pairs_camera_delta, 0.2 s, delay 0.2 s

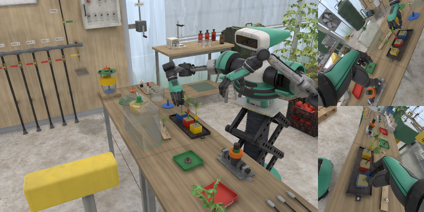R 133 -26 1528, 22 86 46, 14 43 -89, 5, tips 15 35 125, 22 57 126, 4 53 123, -12 78 121, -27 80 109. L 337 -56 1192, -1 92 38, 98 8 -17, 58, tips 15 -10 125, 21 -83 126, 4 -83 126, -12 -84 122, -28 -85 109. Base. Camera 743, -5 -91 -42

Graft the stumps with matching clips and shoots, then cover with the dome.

R: position x=+0 y=+9 z=+5 rotation rx=+0.8 ry=+1.4 rz=-3.2 grip=-5 thumb thumb_x=+1 thumb_y=+7 thumb_z=-2 index index_x=+0 index_y=-4 index_z=-1 middle middle_x=+0 middle_y=-2 middle_z=-1 ring ring_x=+0 ring_y=+0 ring_z=+0 little little_x=+0 little_y=+0 little_z=+0 | L: position x=+0 y=+0 z=+0 grip=-1 thumb thumb_x=+0 thumb_y=+0 thumb_z=+0 index index_x=+0 index_y=+0 index_z=+0 middle middle_x=+0 middle_y=+0 middle_z=+0 ring ring_x=+0 ring_y=+0 ring_z=+0 little little_x=+0 little_y=-1 little_z=+0 | base forward=+0 left=+0 turn_left=+0.0
